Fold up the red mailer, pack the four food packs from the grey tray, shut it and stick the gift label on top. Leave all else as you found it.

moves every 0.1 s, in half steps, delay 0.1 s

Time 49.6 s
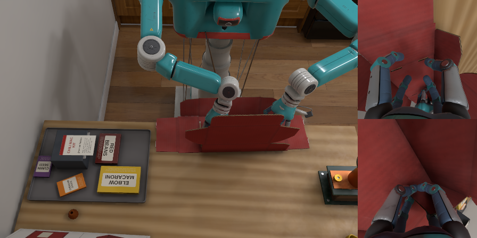C559 R529766386473584453407464489001t500494622i508500622m500508622r492500623e478708438 L592756394471592474548490413056t500535623i539500624m500466623r466500623e665697447

L590492491493526492500
L594494479492524493500
L579496466492522493500
L552500451494520494500i501500500e502494501
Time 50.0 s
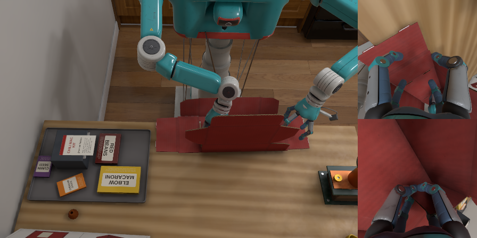C559 R529766386473584453407464489001t500494622i508500622m500508622r492500623e478708438 L609755390471592474533484407078t500546623i546500623m500455623r455500623e674694454

L525512422496518495500
L506526395496514495500
L491528413497508496500
L483516449
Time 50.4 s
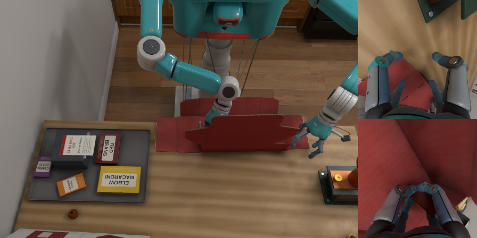C559 R529766386473584453407464489001t500494622i508500622m500508622r492500623e478708438 L611760372471592474522481405079t500546623i546500623m500454623r454500623e664698446

L471504486
L461500513
L466496545504498500500
L477494574511496501500
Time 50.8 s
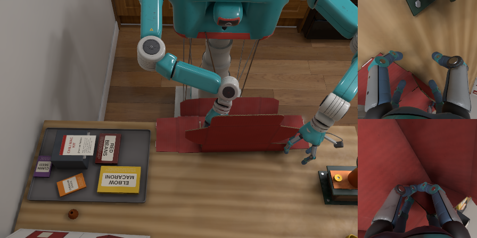C559 R529766386473584453407464489001t500494622i508500622m500508622r492500623e478708438 L604760377471593476523482404079t500546623i546500623m500454623r454500623e662698445

L474492579517492503500
L458494568520486505500
L437494543523480504500
L427496521524476502500
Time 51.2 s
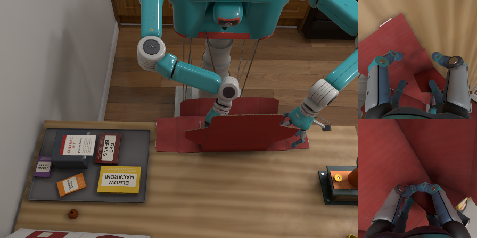C559 R529766386473584453407464489001t500494622i508500622m500508622r492500623e478708438 L595759389471595485534495406079t500546623i546500623m500454623r455500623e663697445

L429496504522474501500
L440498496521474500500r498500500
L453498485516478500500
L465500473512482500500r497500500
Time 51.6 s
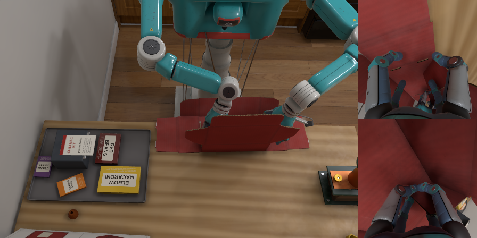C559 R529766386473584453407464489001t500494622i508500622m500508622r492500623e478708438 L581758388473596495552510415079t500546623i546500623m500454623r455500623e651697438

L480500475505488498500
L491500483503494499500
L499500490
hold
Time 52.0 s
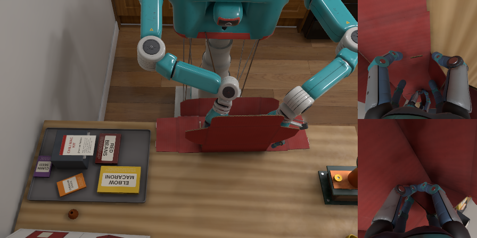C559 R529766386473584453407464489001t500494622i508500622m500508622r492500623e478708438 L579758386474596496556512418079t500546623i546500623m500454623r455500623e646698436

R499524502
Lr497500500
L502500497t500502500i502500500m500497500r494500500
L516498509t500504500i504500500m500496500r491500500
L535496524498500499500t500502500i502500500m500498500r492500500
L552498534t500506500i506500500m500494500r489500500
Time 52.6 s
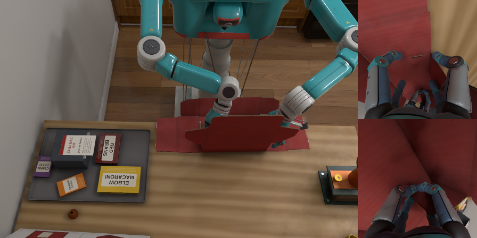C559 R529766386473584453407464489001t500494622i508500622m500508622r492500623e478708438 L582758388474596495556511418084t500549623i549500623m500451623r448500623e651697438

L565500539498500499500t500503500i503500500m500497500r494500500
L588502540497502498500t500508500i509500500m500491500r490500499
L607506542496506495500t500503500i503500500m500497500r501500500
L602508550497510494500t500506500i507500500m500493500r498500500e578476562
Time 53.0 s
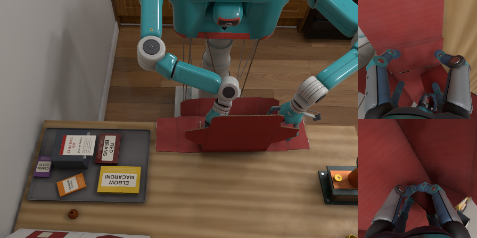C559 R529766386473584453407464489001t500494622i508500622m500508622r492500623e478708438 L598758396475597493555508417095t500555623i554500623m500446623r440500623e668695449

L583510560497510494500r501500500e568480563
L557518582497508494500r499500500e559484563
L537526606496506495500
L525530615496506495500
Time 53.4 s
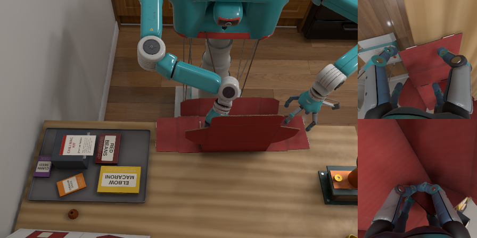C559 R529766386473584453407464489001t500494622i508500622m500508622r492500623e478708438 L614762413479597491549502413104t500559623i559500623m500441623r441500623e682691463

L517530610497506496500
L501526585499502497500
L488520555
L470512525
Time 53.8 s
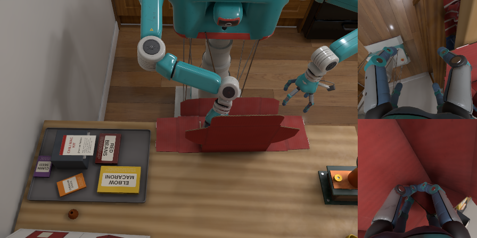C559 R529766386473584453407464489001t500494622i508500622m500508622r492500623e478708438 L617767434481598489547499412105t500559623i559500623m500441623r440500623e687691471

L455504502
L455498486500502500500
L463494477
L476476452
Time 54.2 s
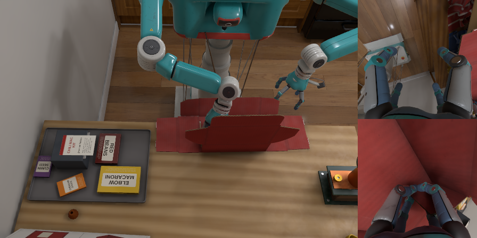C559 R529766386473584453407464489001t500494622i508500622m500508622r492500623e478708438 L608768434481598489547499412105t500559623i559500623m500441623r440500623e682695464

L490456428e481478473
L485450425e473474467
L472458436
L457474453
